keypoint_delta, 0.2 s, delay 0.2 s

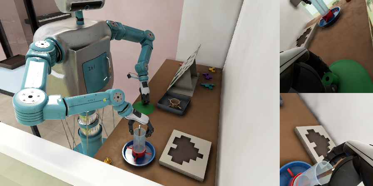R 16 608 600, 0 100 -1, 100 -1 -9, 49, tips 15 15 124, 23 78 125, 6 79 125. L 44 709 981, 0 100 0, -32 0 95, 21, tips 15 -30 124, 21 -67 125, 4 -65 124. Base. Camera 757, 1 55 84, 100 -3 0

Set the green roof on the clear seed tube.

R499515500515500498486500501t502517497i499491499m500492499 L499481497505499485495499514t502484495i499512497m500503499 B500500500
